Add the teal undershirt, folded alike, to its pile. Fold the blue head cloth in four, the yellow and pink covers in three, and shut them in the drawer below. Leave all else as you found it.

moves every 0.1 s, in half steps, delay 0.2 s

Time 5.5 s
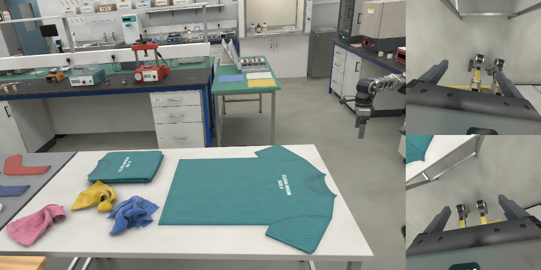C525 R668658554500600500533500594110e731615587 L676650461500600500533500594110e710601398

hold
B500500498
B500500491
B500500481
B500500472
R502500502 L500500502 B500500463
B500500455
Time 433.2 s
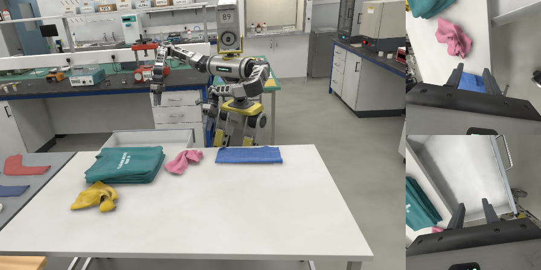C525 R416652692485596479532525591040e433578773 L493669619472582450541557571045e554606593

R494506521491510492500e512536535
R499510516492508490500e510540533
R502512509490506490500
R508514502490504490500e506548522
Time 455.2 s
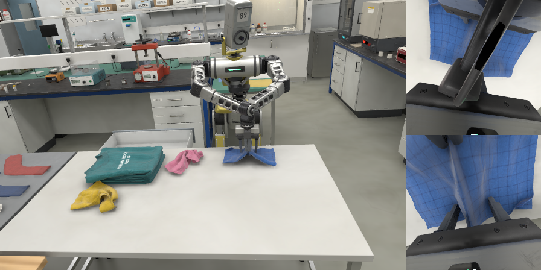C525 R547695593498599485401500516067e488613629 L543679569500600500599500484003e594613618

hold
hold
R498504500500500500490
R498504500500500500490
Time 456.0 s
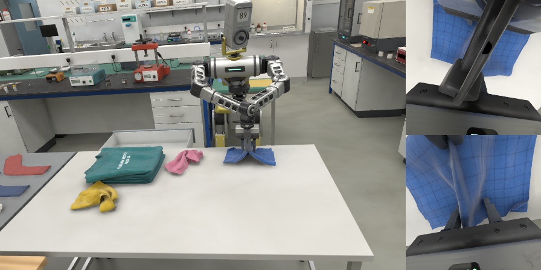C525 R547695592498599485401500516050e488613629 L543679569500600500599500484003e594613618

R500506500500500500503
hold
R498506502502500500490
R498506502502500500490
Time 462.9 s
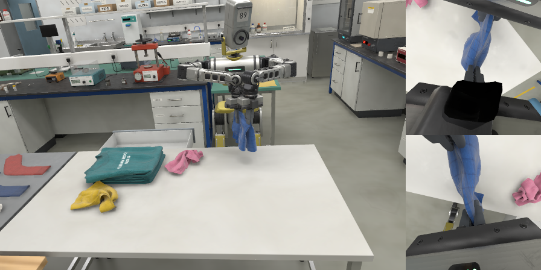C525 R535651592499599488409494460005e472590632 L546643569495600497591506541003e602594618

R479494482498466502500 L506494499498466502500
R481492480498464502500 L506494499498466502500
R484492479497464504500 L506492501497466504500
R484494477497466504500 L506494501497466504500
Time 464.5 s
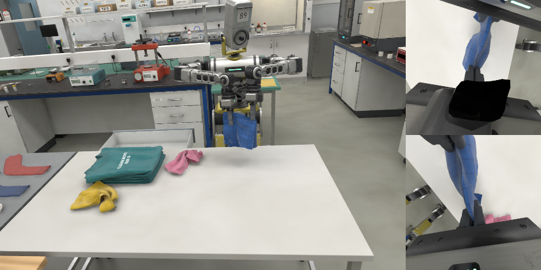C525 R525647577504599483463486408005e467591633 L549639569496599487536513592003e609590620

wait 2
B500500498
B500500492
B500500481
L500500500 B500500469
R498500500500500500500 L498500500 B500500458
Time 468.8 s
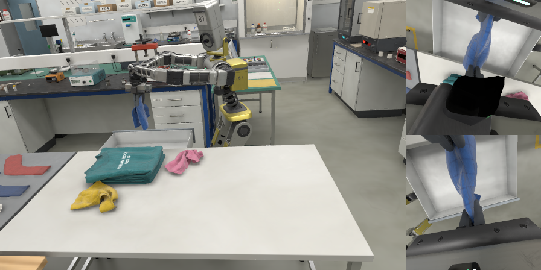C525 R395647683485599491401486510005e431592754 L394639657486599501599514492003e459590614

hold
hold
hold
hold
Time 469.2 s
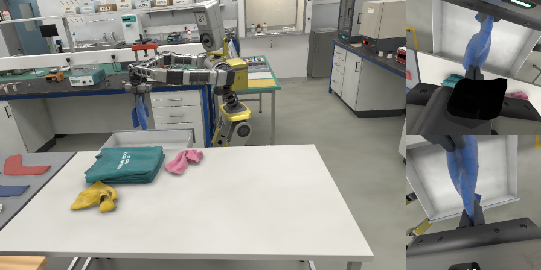C525 R395647683485599491401486510005e431592754 L394639657486599501599514491003e459590614

hold
hold
hold
hold
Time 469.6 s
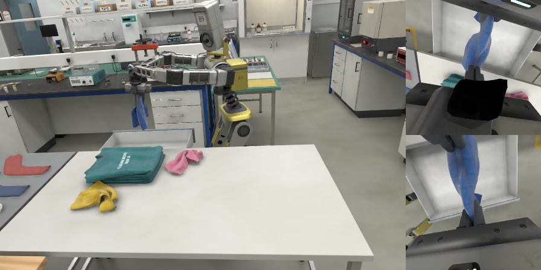C525 R395647683485599491401486510005e431592754 L394639657486599501599514491003e459590614

hold
hold
hold
hold
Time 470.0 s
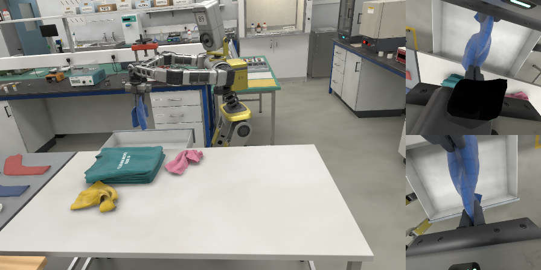C525 R395647683485599491401486510005e431592754 L394639657486599501599514491003e459590614

hold
R490510500500500502500 L490510500500500502500
R479524502499500504500 L479524502501500504500
R467540504501500506500 L469540502501502506500
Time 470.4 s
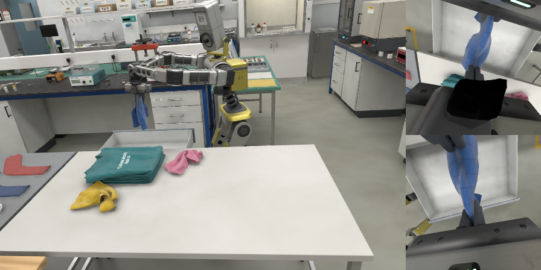C525 R395647683485598491401486510005e431592754 L393639657486599501599514491003e459590614

R458548504500502508500 L461548503500502508500
R457552502500502508500 L459552502500500508500
R459554502500500508500 L461554503500500508500
R461554503500500508500 L463556503500502508500
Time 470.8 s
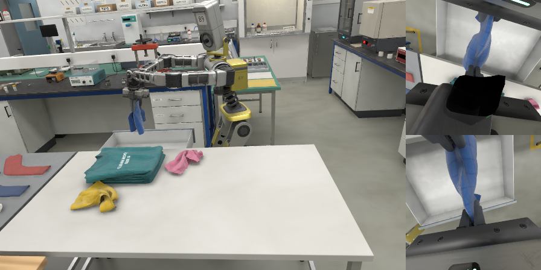C525 R387656683481598491402482510005e431596752 L386647658482598502598518491003e457595617

R463554503500500508500 L465556501500502508500
R465556503500500510500 L469556502500500510500
R467558502500502510500e501524482 L469558502500500510500
R469558502500502508500 L471558503500500508500
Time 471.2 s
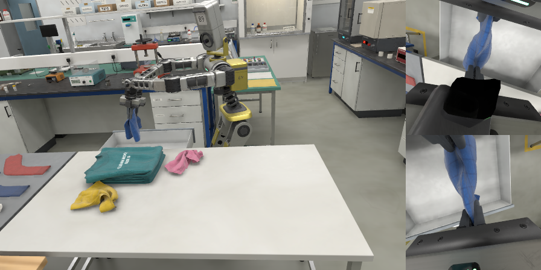C525 R379667684475597492403476509005e431603749 L378659658476597502597524491003e455602622

R471556503500500508500 L473558503500502508500e495530524
R473558503500500510500 L475558503500502510500e501528516
R477558504500500510500 L479560502502500511500e499530514
R479554502502500511500 L483556503502500509500
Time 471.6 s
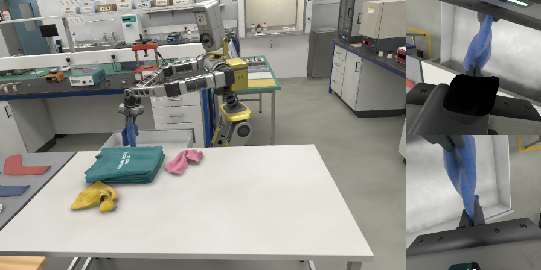C525 R372680684470595492405470510005e431609745 L372672659470595503595530490003e454609626

R482546500500500508500 L485546501500500508500
R490536500501500506500 L490536500499500506500
R493524503501502506500 L494526501499500506500
R496512499 L496514499
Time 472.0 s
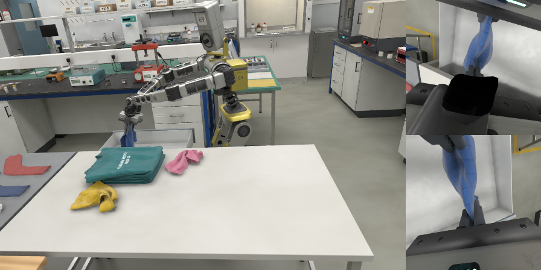C525 R368691685464593493407465509005e433617741 L369683659464593504593536491003e454616630

hold
R500500500
hold
hold
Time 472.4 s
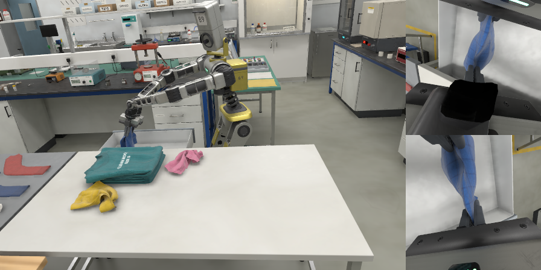C525 R368694685462592494408463510005e434619740 L368686659462593503592538491003e454618631

hold
hold
hold
hold
hold
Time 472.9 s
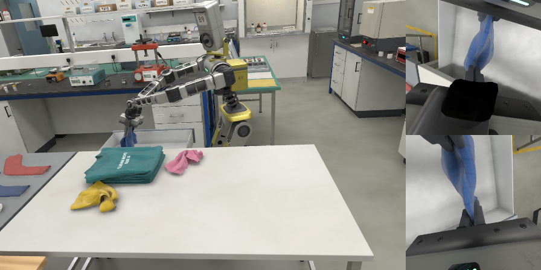C525 R368694685462592494408463510005e434619740 L368686659462593503592538491003e454618631

R504504501500500502500 L504504501
R510510500 L512510500502500502500
R519518498499500504500 L521518498501500504500
R523522496501498506500 L525522497501500504500
R525524497501498506500 L527524497501500504500
R525522499501500506500 L527524499501500506500
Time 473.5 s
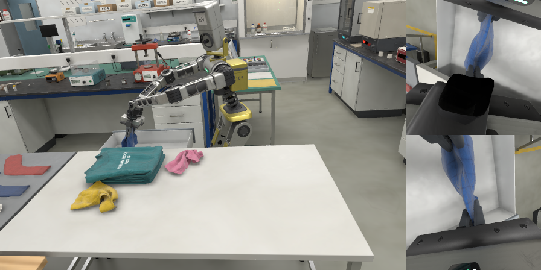C525 R370696685461592493408461510005e433619741 L371688659461592504592539491003e455618627

R527522499501500506500 L527524497501500506500
R527522497501500506500 L527524497501500504500
R525524497 L527524497501502504500
R525524497499500504500 L527524497499502504500
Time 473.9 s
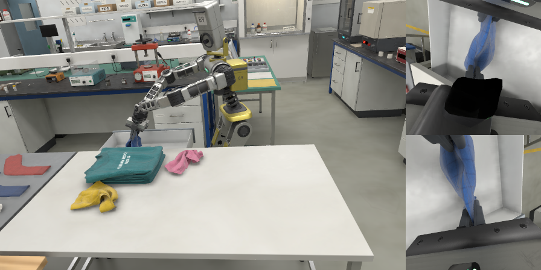C525 R376701684456590494410457508005e433621744 L377694658457590505590543492003e458620618

R527522497499500506500e500502500 L527522497501500506500
R527522499501500506500 L527522497
R525520497501500506500 L529524497501500504500
R527522497501500504500 L529524497499500506500
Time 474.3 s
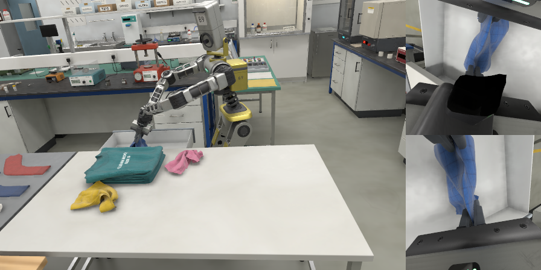C525 R381706684453588494412454508005e433622744 L382698658454589505588546491003e460622614

R527522497501500506500 L527522497499500506500e511506484
R527522497501500506500 L527522497501500506500e511506484
R527522497501500506500 L527522497
R527522497501500506500 L529522497501500504500
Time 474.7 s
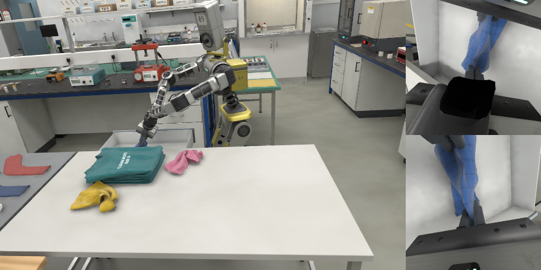C525 R388711683449586494414450508005e434625744 L389704657450587505586550492003e464624609

R525520497501500506500 L527522497501500506500
R527520497501500506500 L529522497501500506500
R527520497501500506500 L529522496501500506500
R527520497501500506500 L529520497499500506500
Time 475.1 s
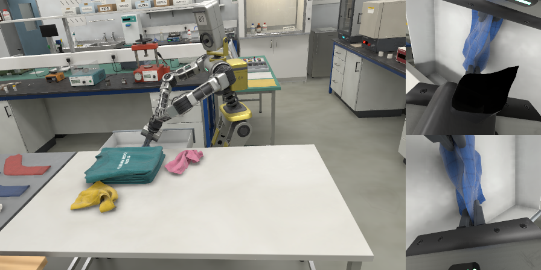C525 R393715683446584495416447508005e435627743 L394708657447585506585553492003e466627607

R529520497 L529520497499500506500
R529518497499500504500 L529518497
R527516497499500504500 L527516497501500504500
R523514496501500504500 L523514496501500504500
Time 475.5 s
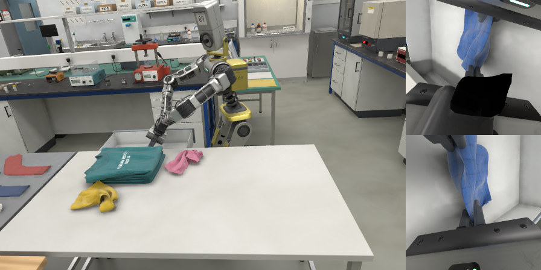C525 R399719682443582495418444507005e437631742 L401712656444583506582556492003e470631604

R516510499 L517512497
R512506500500500502500 L513508498500500502500
R506504501 L506504499
hold
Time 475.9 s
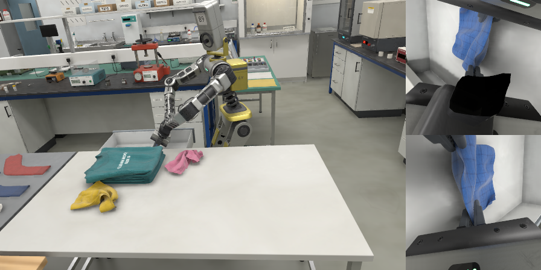C525 R404722681441581495419442507005e438634741 L406715655442581506581558492003e473634601

L500500500
hold
R500498500500500502508 L500500500500500500510
L500498500500500500504
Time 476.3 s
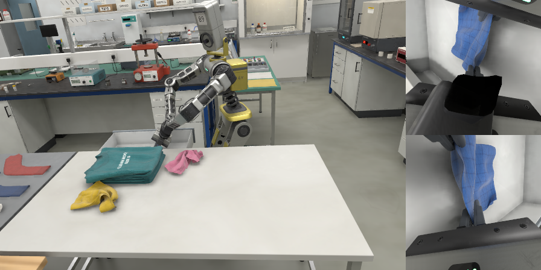C525 R404723682441581495419442507005e438634741 L407716655442581506581559493003e474634601

R500498500500502500510
R502498498500502500506 L502498500500502500507
R503496496 L502498500500502500512
R502496498500500500505 L502496498
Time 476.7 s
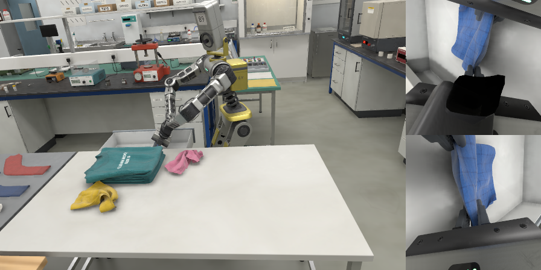C525 R405722681441580495420441508012e438634741 L407716655442581506581559492010e474634601

R500496498500500500508 L502496498500500500503
Re498492491
hold
hold
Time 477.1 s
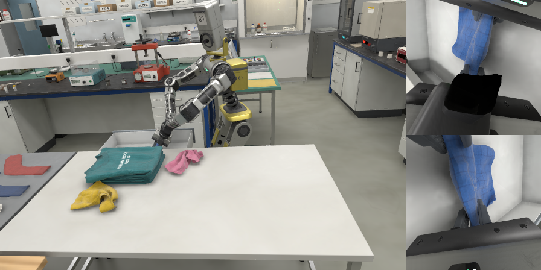C525 R405722681441580495420441508020e438634741 L407715655442581506581559492020e474634600

R502500500
hold
hold
hold
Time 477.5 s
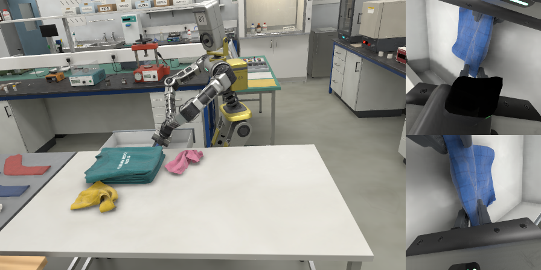C525 R405722681441580495420441508020e438633740 L407715655442581506581559492020e474634600

R510498500 L510498500
R523494498502500500503 L523494498500500502503
R535490497 L538490495
R544484496 L544486496500498500500
R544480496500500498500 L544480496498498498500
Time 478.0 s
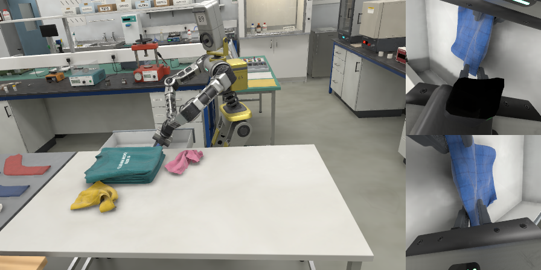C525 R408721681440580496420441508023e438633740 L411714655441581506580559492023e477634598

R537476497498502498504 L537476497498500498504e510482482
R533470496499502496500 L533470496499500496500
R531464498499500494500 L531464496499500494500
R529460497500500492500 L529456497499500494500
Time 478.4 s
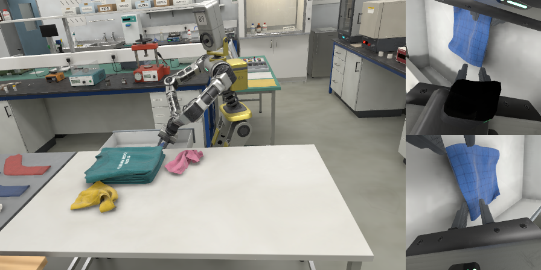C525 R416717680441581496419442508027e437632741 L419710654442581505581558492027e479632594

R525456497500500492504 L523454498499500494504
R519454498500500492500 L515456499500500492500
R515456499500500492500e489468506 L506458499500500490500
R512458500500500492500 L504460499498500489500
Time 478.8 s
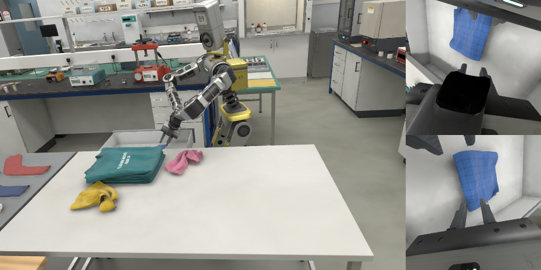C525 R423708679445584495416446509031e435627743 L425701653445584505583555492031e481626590

R512456500500500490503 L502460498498500489503
R510456500500500490500 L502460498500500490500
R510456502500500490500 L502460498500500488500
R510454502498500489500 L503462496498500487500
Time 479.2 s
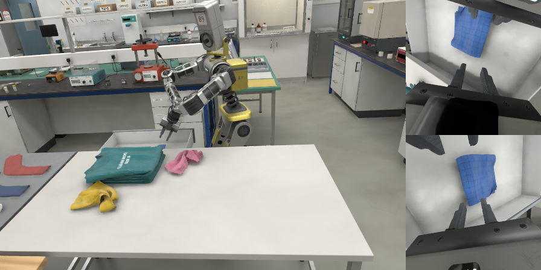C525 R426699679451587495413452509034e433621745 L426692653452587504587548491034e480620589

R510454502498500487500 L503460496498500489500
R509454504500500488500 L503460496498500489500e494468499
R509454504500500490504 L503462496498500489503e494468499
R507452505498500489500 L501462496500500490500e496472501
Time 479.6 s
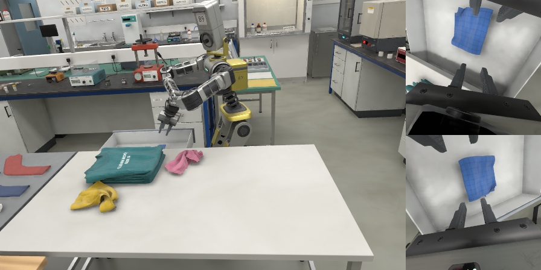C525 R428689680459591494409459509034e432615749 L427684653459591504591541491034e479614588

R507452505498500489500 L501462496500500490505
R507452505500500490500 L501462494498500489500
R505452505500500490500 L503464494498500487500
R503454505500500490500e499470516 L501466494500500490500e498486502
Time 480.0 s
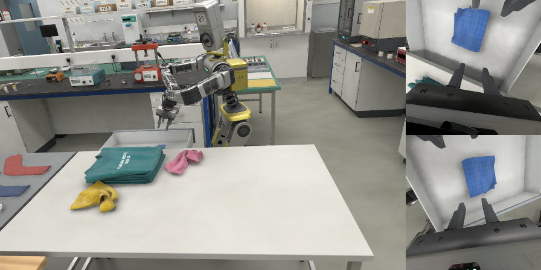C525 R430677681467594493406467509038e431608753 L427674651467594503594533490039e478607588

R503460505500500492503 L501470496500500492500e498484500
R503470505499500494500 L501478496499500494500e498486500
R502480502499500496500 L500484498499500496500e498488502
R500490502
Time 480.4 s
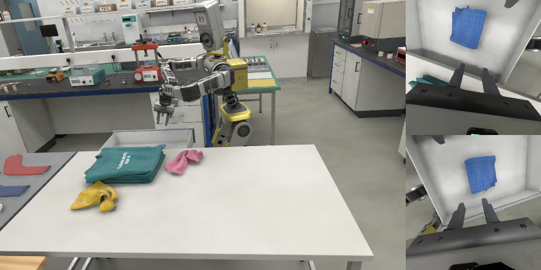C525 R430669682473596493404473509041e430604755 L427668650474596502596526490039e478604588

hold
hold
hold
R489508506500500498497
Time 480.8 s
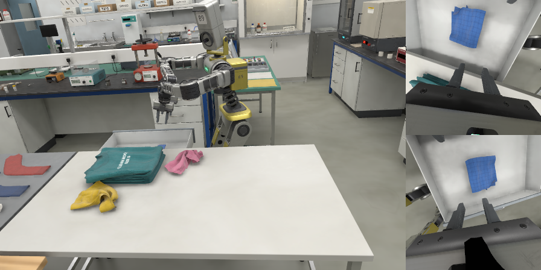C525 R431666683474596492404475509041e431602757 L428666650476597502596524490039e478603588

R477520512502502500500
R464534519504502501494 L500500500
R455542524504500501489
R450546527504500501500
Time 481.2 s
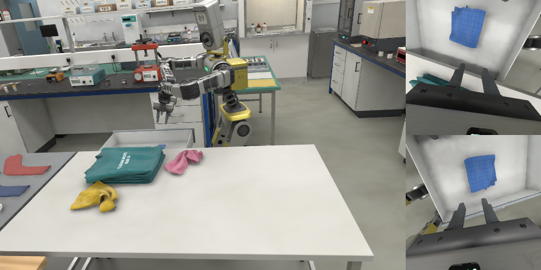C525 R428668684475596493404475510038e431603758 L428666650476597502596525490039e478603588

R454548526504502503495
R457548524504502503500
R459550521504500501495
R460550519504500501500
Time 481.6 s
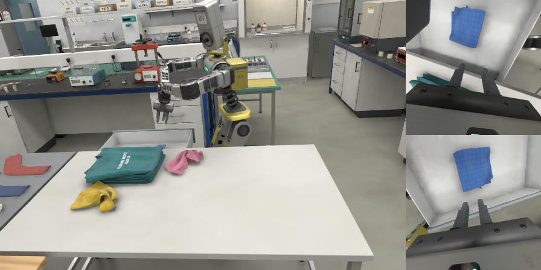C525 R418678689474596496404474510022e431608761 L428666650476597502596525490039e478603588

R462552517504502503495
R466554516504502503500
R469554512504500503496
R471554511504500503500
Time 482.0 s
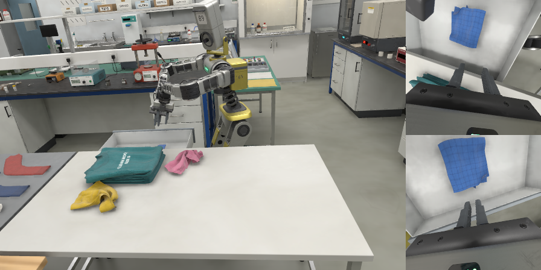C525 R409690694473596500404473510012e432615762 L428666650475597502596525490039e478603588

R474556509504502501500
R475558505e503526482
R477558504e504528480
R479560502e508532481
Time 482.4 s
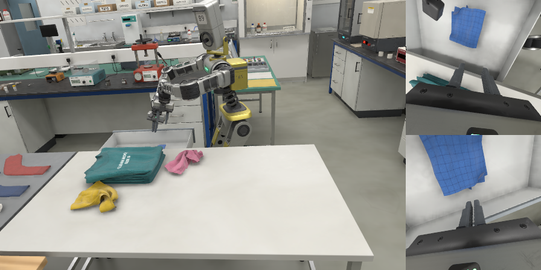C525 R403701696472596502405472510006e433620759 L428666650475597502596525490039e478603588

R481560502500500502504e510534480
R485558501500500502504
R489550502500500500497
R494538501
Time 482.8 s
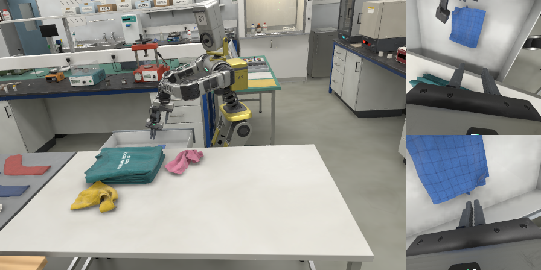C525 R399714697472596503405472510010e434626755 L428666650475597502596525490039e478603588

R496526501
R496514499
hold
hold
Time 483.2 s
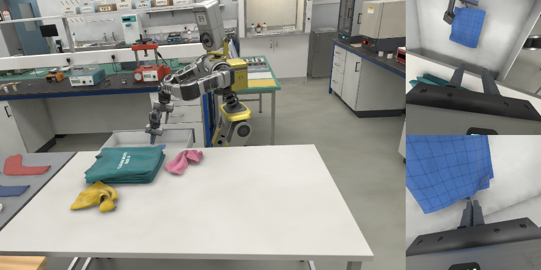C525 R397722697472596503405472510003e436632752 L428666650476597502596525490039e478603588

hold
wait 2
R502502500500500498505
R502506500499500494512
R502510498498500489500
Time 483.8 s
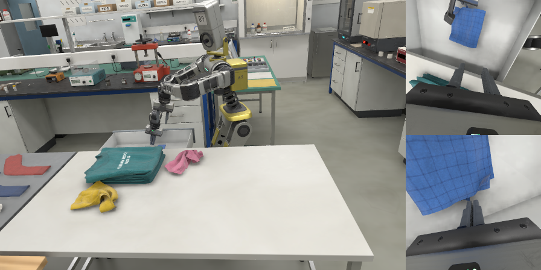C525 R397723697472596503405472510003e436632751 L428666650476597502596525490039e478603588

R505512497498500489506
R505510497498498489500
R504510499498498489503
R502508500500500492500
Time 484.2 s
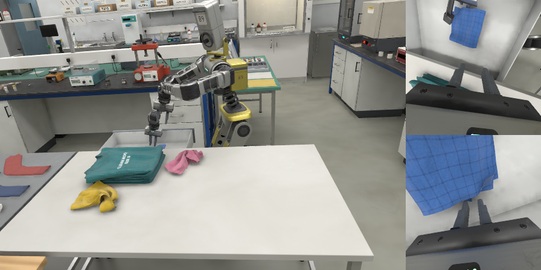C525 R398725696479598502403478510021e437634750 L428666650476597502596525490039e478603588

R502506500501500494500
hold
hold
hold
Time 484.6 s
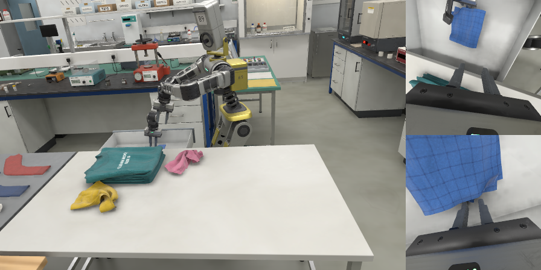C525 R398727696484599502402484509024e438635749 L428666650476597502596525490039e478603588

hold
R500502500
R498504500
R498506500
R500504500500500500494
R500504500
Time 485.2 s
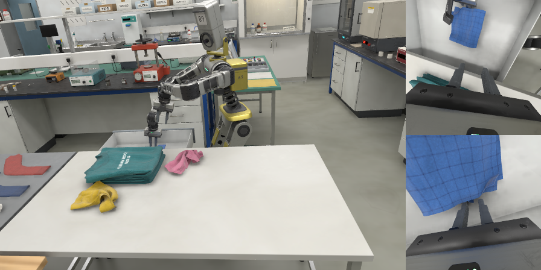C525 R398727696484599502402484509024e438635749 L428666650476597502596525490039e478603588

R500504500
R500504500
R500504500500500500494
R500504500
